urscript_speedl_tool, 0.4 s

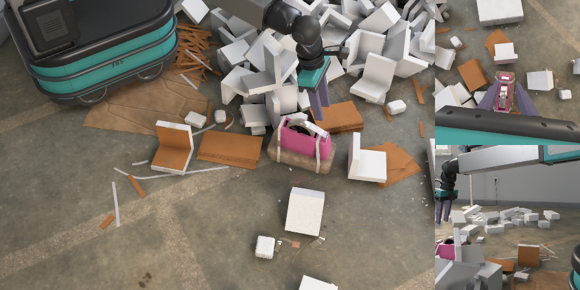R 235 1016 939, 23 97 -11, -44 0 -90, 46. Camera 1257, -5 78 63, 100 6 0

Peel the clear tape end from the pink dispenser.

speedl(in_tool([-0.019, 0.000, 0.072, 0.00, 0.00, 0.00]), a=5)
rq_move(163)
